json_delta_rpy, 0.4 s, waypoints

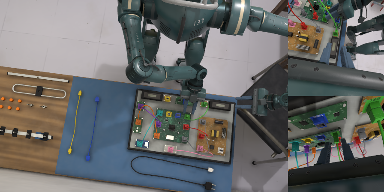R 421 105 69, 72 -1 -69, 1 100 0, 29. L 371 308 159, 0 -75 -66, -100 0 -1, 26. Base. Camera 666 -87 1420, -21 -2 -98, -14 99 1

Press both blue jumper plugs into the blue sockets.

{"right": {"position": {"x": -31.3, "y": -60.5, "z": 46.0}, "rotation": {"roll": -0.5, "pitch": 9.0, "yaw": 0.0}}, "left": {"position": {"x": -0.1, "y": -0.1, "z": 0.0}}, "base": {"forward": -0.1, "left": 0.0, "turn_left": 0.0}}
